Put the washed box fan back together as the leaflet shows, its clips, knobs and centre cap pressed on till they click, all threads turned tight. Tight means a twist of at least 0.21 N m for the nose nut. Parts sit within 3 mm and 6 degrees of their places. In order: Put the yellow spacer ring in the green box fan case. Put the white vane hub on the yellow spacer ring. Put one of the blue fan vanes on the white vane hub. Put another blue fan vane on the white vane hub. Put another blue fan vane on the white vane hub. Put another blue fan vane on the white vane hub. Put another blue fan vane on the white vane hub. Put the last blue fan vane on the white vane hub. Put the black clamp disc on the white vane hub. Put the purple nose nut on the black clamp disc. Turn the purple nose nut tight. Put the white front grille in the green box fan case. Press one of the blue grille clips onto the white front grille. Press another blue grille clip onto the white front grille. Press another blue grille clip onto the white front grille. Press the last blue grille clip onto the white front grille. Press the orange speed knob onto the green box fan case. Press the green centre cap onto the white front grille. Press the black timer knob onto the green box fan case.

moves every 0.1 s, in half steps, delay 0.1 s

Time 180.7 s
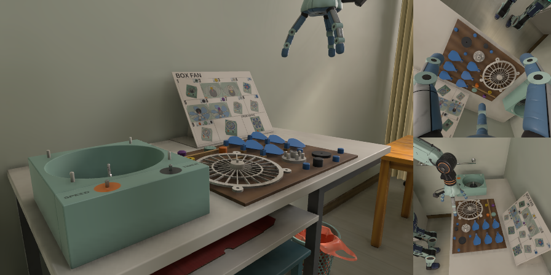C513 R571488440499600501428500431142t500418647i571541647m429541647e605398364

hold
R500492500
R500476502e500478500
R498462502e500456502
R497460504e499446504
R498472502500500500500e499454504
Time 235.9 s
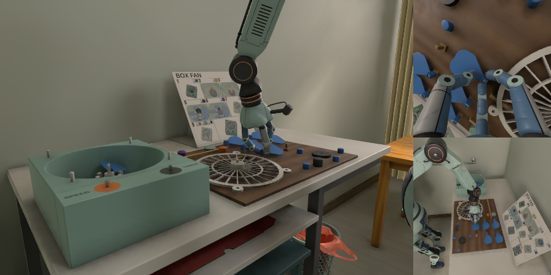C513 R540557454527594522427534441017t500483647i514508647m487508647e556424407

Rt500506499i499499499m501499499
Rt500507499
Rt500507499
Rt500507499
Rt500507499
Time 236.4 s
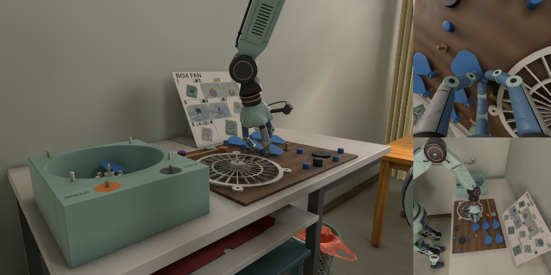C513 R541556454527594522427535442013t500488648i513507647m486507647e556424406

Rt500508499
Rt500505498i497498499m505498498
Rt500509494i490495495m511494494
Rt500513491i485492491m517491490
R498506500t500514492i484492491m518491490
R498496500
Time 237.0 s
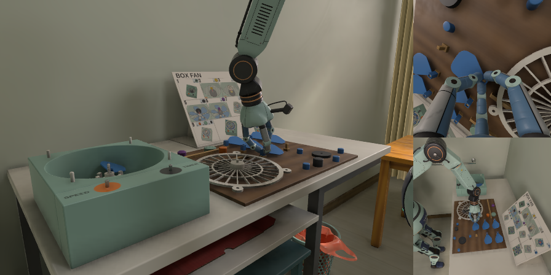C513 R541556454527594522427535442006t500493645i511505645m488506646e556424406

R498486500i485493491m517492490
R498476500
R498472500
R498472500
R498472500
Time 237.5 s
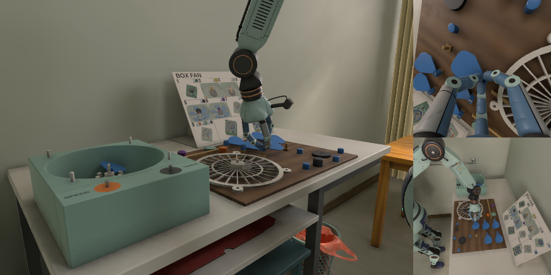C513 R541551454527594522427534441005t500494645i511505645m488506646e558420404

R500482500t500506497i489496494m513495493
hold
Ri489497494
hold
R500496500
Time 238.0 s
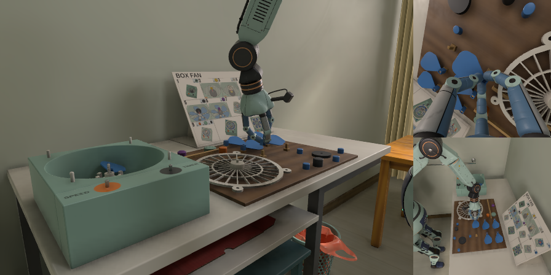C513 R540548454526594522427534441006t500493646i511505646m488506646e559418403

R500478500
R494462497500504500500
R479460482499514504500
R457464464499528506500
R434468446498542510500
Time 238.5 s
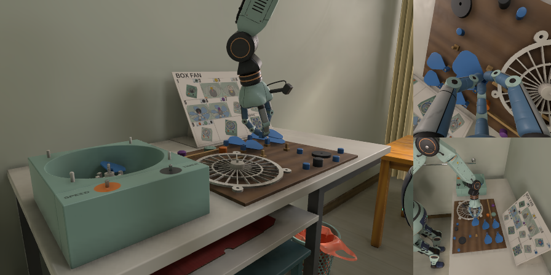C513 R537541451526595520422533447006t500493646i511505645m488506646e559414399

R418472433498554512500i487496494m514495493
R411472426496560511500t500508496i486495493m516494491
R408472423496560511500t500509495i484494491m518493490
R408472423494562509500t500509495i483494490m518492489
R409472426495562507500
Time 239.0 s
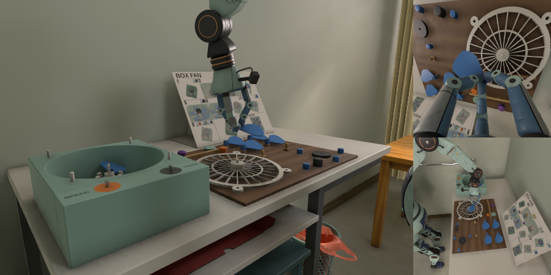C513 R514532432523597505403523494005t500494645i511505645m488506646e552414391

R407474425493562505500i483494491
R406478423493562503500
R408484423494562499500
R406488423492564499500
R406494423490562496500
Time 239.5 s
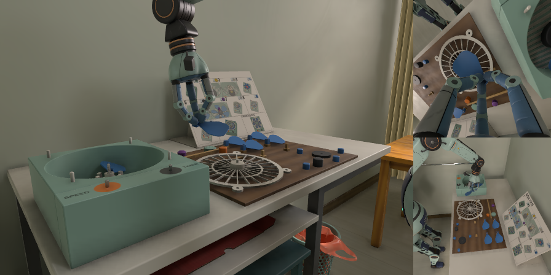C513 R489526410518597487415522548005t500494645i511505645m488506646e543420385

R406498423491562494500
R406500423491562492500
R406500423490562490500
R407500425490562488500
R413506430490556488500
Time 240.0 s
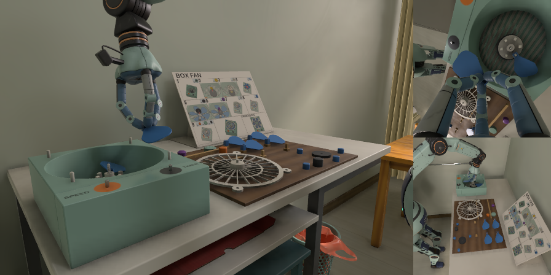C513 R463525388514594470457533584005t500494645i511505645m488506646e530435380

R438524449491540490500i483495491m519493489
R463544469495526495500
R482556487496512497500
R494560497498504500500t500506497i485496492m517495491
R500556500t500504498i487497494m514496493
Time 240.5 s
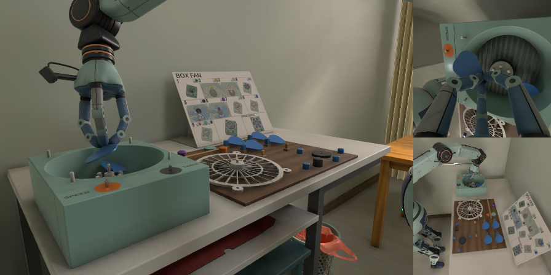C513 R451534378511592461483540590005t500494645i511506645m488506646e523450378

R500548500m515495492
R500528500
hold
hold
R500504502495496503500
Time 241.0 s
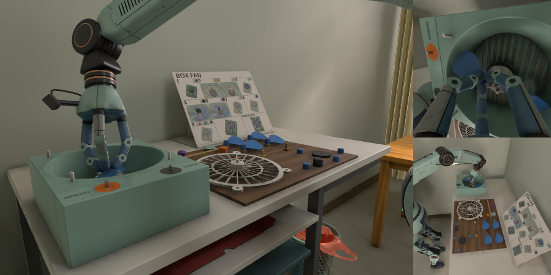C513 R451542378511592461483540590006t500493646i511506646m488506646e522453379

R497510504493494505500
R497512504495496503500
R500512500
hold
hold
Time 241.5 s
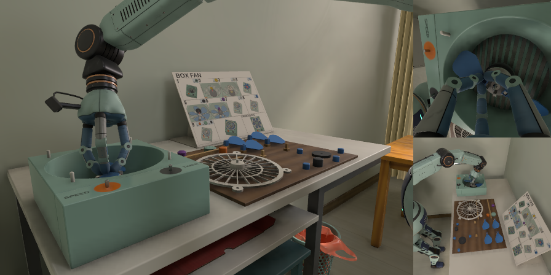C513 R450545378510590458480543588006t500493646i511506646m488506646e522456380

Ri485496492m517495491
Rt500507497i483496491m518494490
Rt500508496i482495490m520493488
R500492500
R500484500
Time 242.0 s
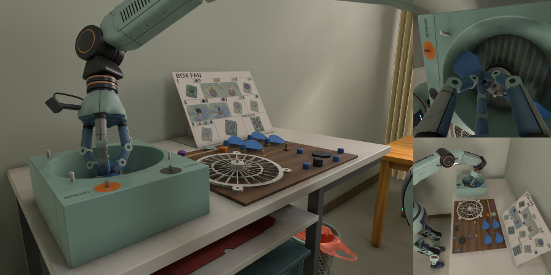C513 R451544378510590459480543588005t500494646i511506646m488506646e522455380

R500486500t500503498i486497493m515496492
hold
Rm516495492
hold
hold
R502506500498500500500t500503499
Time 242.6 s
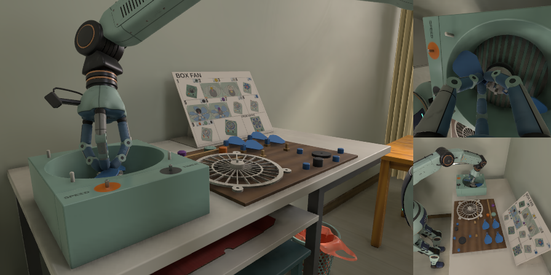C513 R451542378510590459480543588006t500493646i511506646m488506646e522454380

R502514500496500497500
R502516500
R500514500m516495491
hold
hold
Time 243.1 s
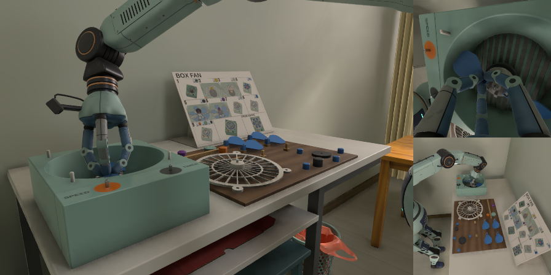C513 R451545378511590457480544587006t500493646i511506646m488506646e521457380

hold
R500504500500502500500t500510494i479494488m522492486
R500506500500504500500i482493489m520492488
R500504500t500503499i493498497m507497497
Rt500498501i501501500m499501500
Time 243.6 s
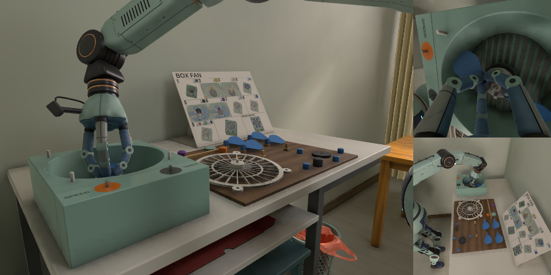C513 R451546378510590457482544588006t500494645i511506646m488506646e522457380

Rt500496501i503502500m497502500
Rt500494500i504502500m496503500
Rt500490500i506504500m495504500
Ri504503501m497502500
Ri501501501m501500500
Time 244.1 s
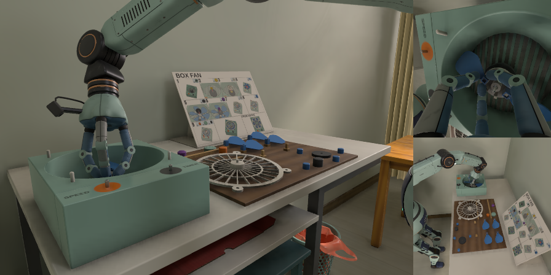C513 R451546378510590457482544588022t500483646i517510646m482510646e522457380

Rm502499500
R500492500
R500482500
R500478500
R502482500
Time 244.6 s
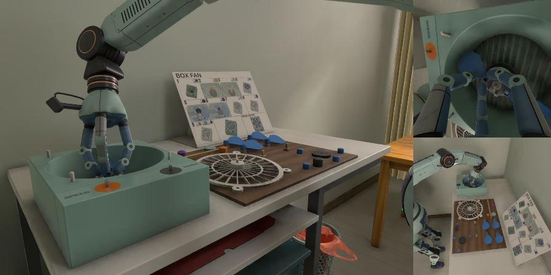C513 R451543378510590457482544588021t500482646i517509647m484509646e522455380

R514490500
R526498502
R520506501
R508512501
R500516500
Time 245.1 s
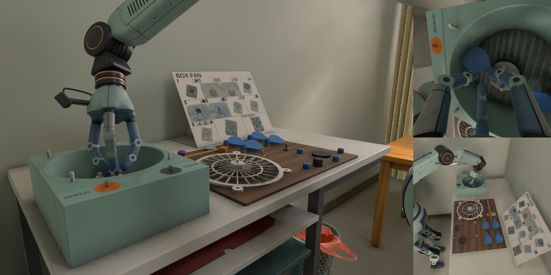C513 R455543378510590457482544588021t500482646i517509647m484509646e524450381

R498516500
R500510500
hold
hold
hold
R500480500
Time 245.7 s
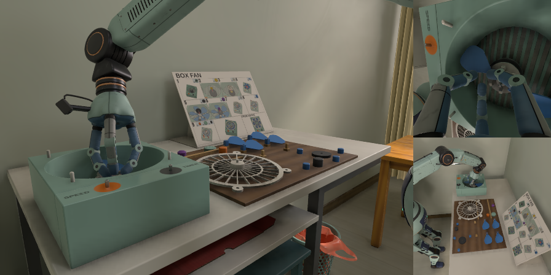C513 R455545378510590457482544588021t500482646i516509646m484509646e523452381

R500458500t500497500i502503500m498502500
R500440500i502502500
R500434498
R498440500
R500456500m499500500
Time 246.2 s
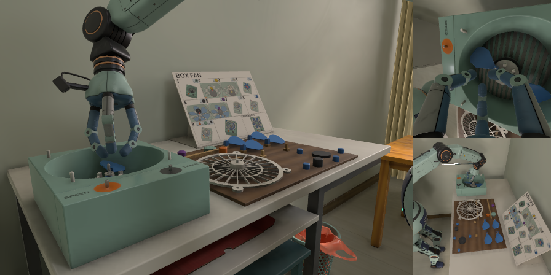C513 R455532378510590457482544588026t500479646i518511647m482511646e526443380

R500478500
hold
hold
hold
hold
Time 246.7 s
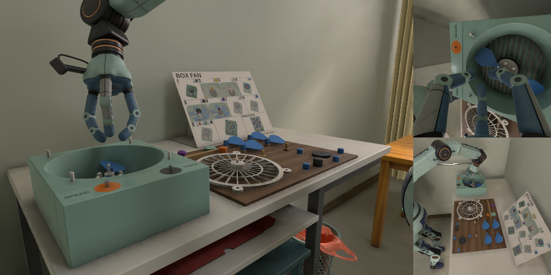C513 R455528378510590457482544588026t500479646i518511647m482511646e526442380

B499495499
B498489498
B498486498
B499488499
hold
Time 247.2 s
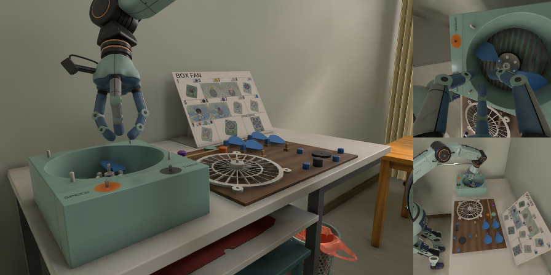C513 R459527382510590457482544588026t500479646i518511647m482511646e531442383

hold
hold
hold
hold
hold
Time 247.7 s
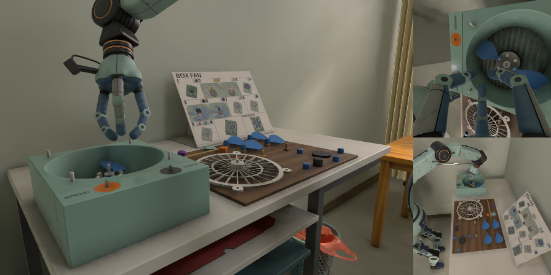C513 R459527382510590457482544588026t500479646i518511647m482511646e531442383

hold
R513502520502490502500
R531502546505480507500
R547502569506468511500
R558504587508460514500
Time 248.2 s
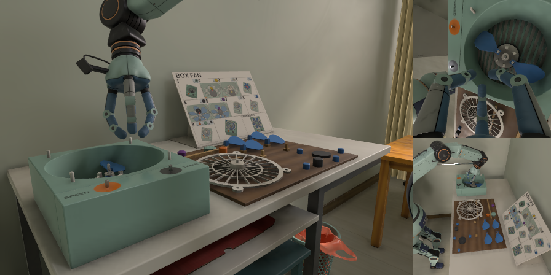C513 R465528391511591461467540585026t500479646i518511647m482511646e534439386

R561506594510456512500
R563506596510454510500
R563508596509452510500
R565508596509452508500
R564512598509452508500
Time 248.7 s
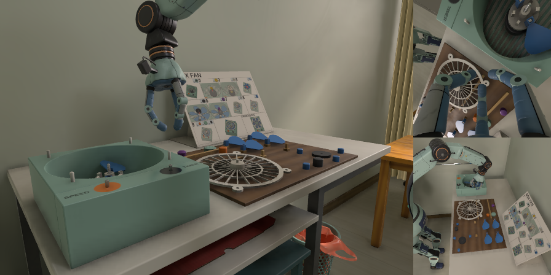C513 R483530418515596475430528565027t500479646i518511647m481511646e542433395

R563512596509452506500
R564514598510452504500
R565514596508452501500
R565514596506452501500
R562514598506452501500
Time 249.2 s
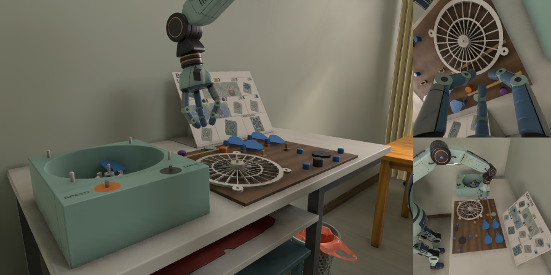C513 R500534445519598489407521529027t500479646i518511647m481511646e549432405

R563514596508452499500
R563516596509452497500
R562514598507452495500
R562514600505452495500
R563516596505452493500
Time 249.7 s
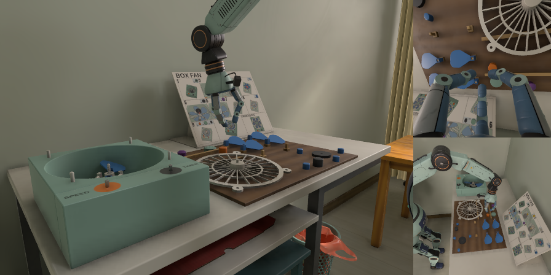C513 R518538473523597504404523486027t500479646i518511647m481511646e556435414

R563516596506452491500
R562516598506452491500
R561516596504454490500
R554518584504458490500
R541524566504468490500
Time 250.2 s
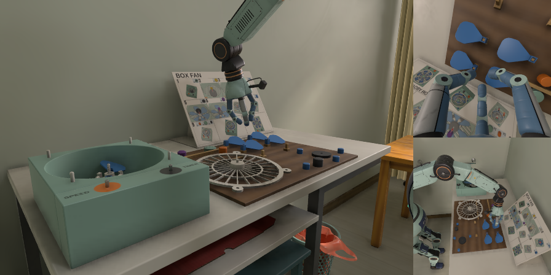C513 R535542499526595518421531447027t500479646i518511647m481511646e562443424

R524534539503482494500
R506540515502492498500
R500526502
hold
hold
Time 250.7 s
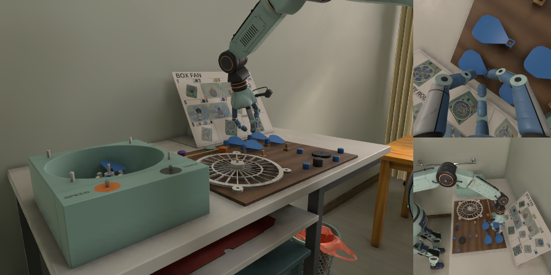C513 R538549504527594521427534441027t500479646i518511647m481511646e563448427

hold
R500512500
R500526500502502500500
R500528500
R500522500
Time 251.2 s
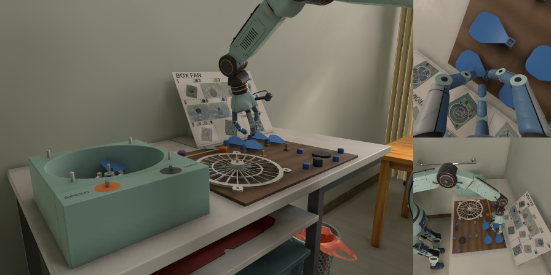C513 R538553504527594522426534442027t500479646i518511647m481511646e563451427

R500518500
R500516500
hold
R500504500
Rt500504500i496497500m504498500
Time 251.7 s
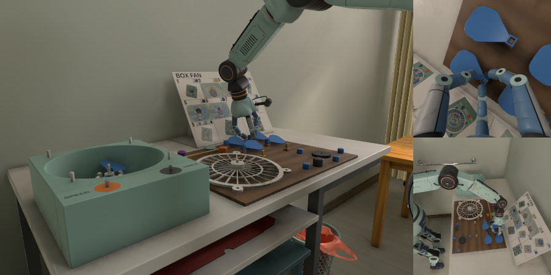C513 R538557504527594522426534442027t500479646i518511647m481511646e562453428

R500500500
Rt500504500i496497500m504498500
Rt500504500i495497500m504497500
Rt500504500i495498500m504497500
Rt500505500i499500500m504497500
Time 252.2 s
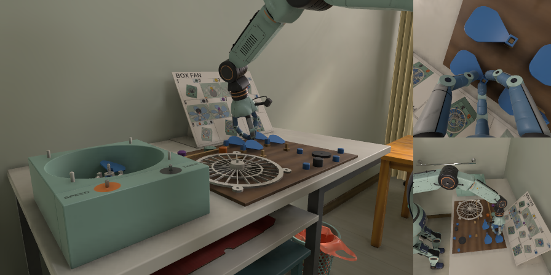C513 R538557504527594522426535442014t500485647i513507647m487507647e562453428

Rt500505500m501500500
Rt500505500
Rt500506499
Rt500507499
Rt500507499
Rt500507499
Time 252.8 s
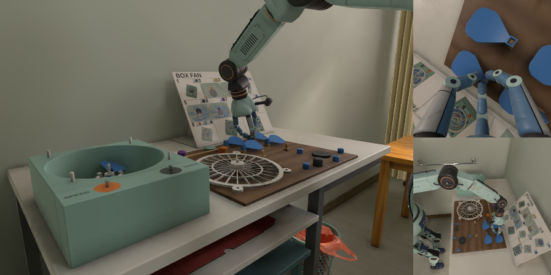C513 R538556504527594522426535442012t500490648i514508647m486508648e562453428

Rt500506496i492496496m508495496
Rt500510493i486492492m514492492
R498506500t500513492i483490490m519490489
R498496500
R498486500i484493491
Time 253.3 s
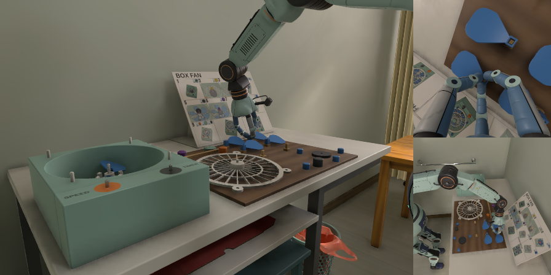C513 R538556504527594522426535442005t500493646i511505646m488506647e562452428

R498476500
R498470500
R498470500
R498472500
R500482500t500506497i489496494m513494493
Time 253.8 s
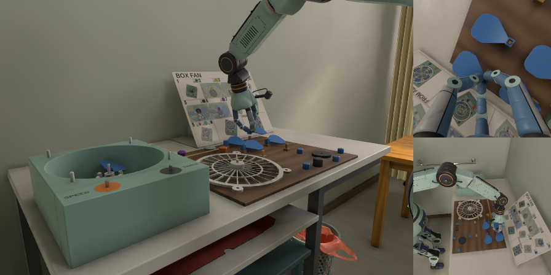C513 R538549504527594522426535442005t500494645i511505646m488506647e563448426

hold
Ri488496494
Rm513495493
R500496500
R500478500
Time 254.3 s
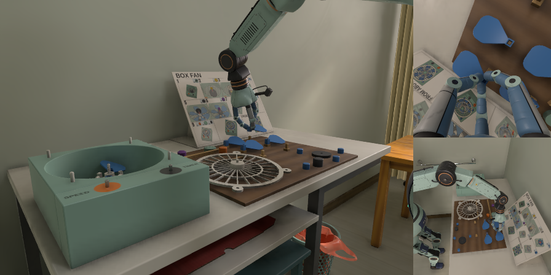C513 R538548504527594522426534442006t500493646i511506646m488506647e563447426

R495462495498496500500
R478462474496486501500
R460470449491474503500
R442474425489464504500
R428478411487454506500i487496493m515494492
